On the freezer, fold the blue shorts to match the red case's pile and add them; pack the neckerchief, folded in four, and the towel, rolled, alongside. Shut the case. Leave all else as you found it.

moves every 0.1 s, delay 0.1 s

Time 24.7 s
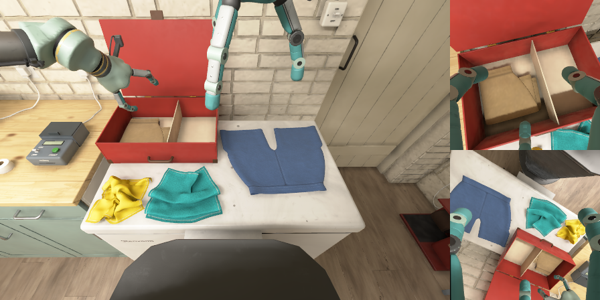C547 R504533320500600500400500500142t500418647i571541647m429541647e569497307 L426583390515578560594469517107t500562647i553469647m447469647e382521295 E500548

Le498507501
hold
hold
hold
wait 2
B501497496
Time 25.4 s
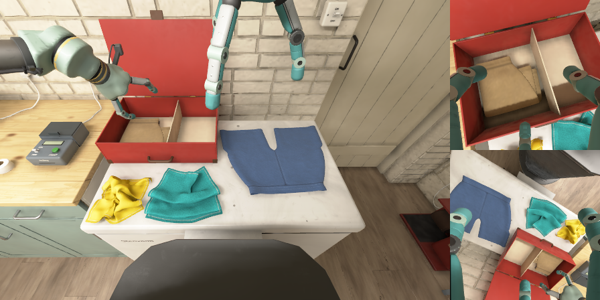C547 R504532320500600500400500500142t500418647i571541647m429541647e569496307 L425587387515581557594470517110t500563647i554469647m446469647e380523294 E500548

B502490484
B504479466
B506468450
L509497500 B508460439
B509456433
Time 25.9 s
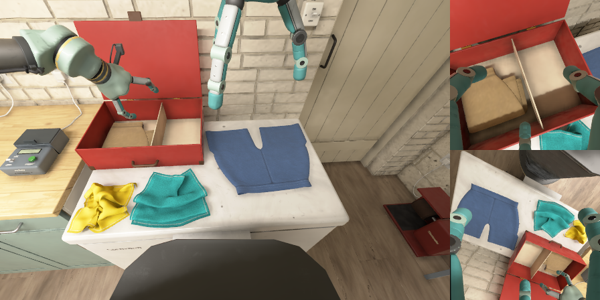C547 R505532321501600500400501500142t500418647i571541647m429541647e574497308 L427587387516580557594470517110t500563647i554469647m446469647e384523296 E500548

B508456432
L497498496500500500500 B507460438
B506468449
B505478464
B502489482
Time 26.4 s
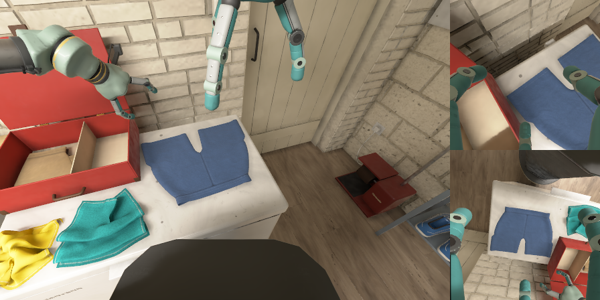C548 R503532320499600500400499499142t500418647i571541647m429541647e566496306 L424586386514581557594471517110t500563647i554469647m446469647e378522293 E500548

hold
hold
hold
hold
hold
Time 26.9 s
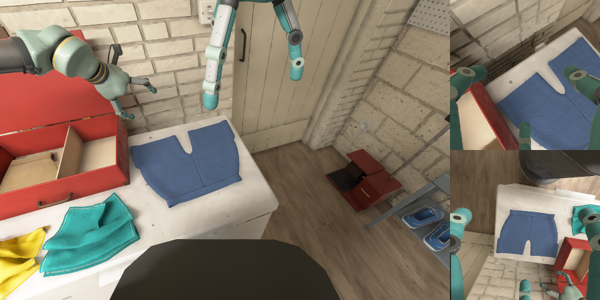C547 R504532320501600500400501499142t500418647i571541647m429541647e570496307 L425587387515581557594470517110t500563647i554469647m446469647e381523294 E500548

hold
hold
hold
hold
hold
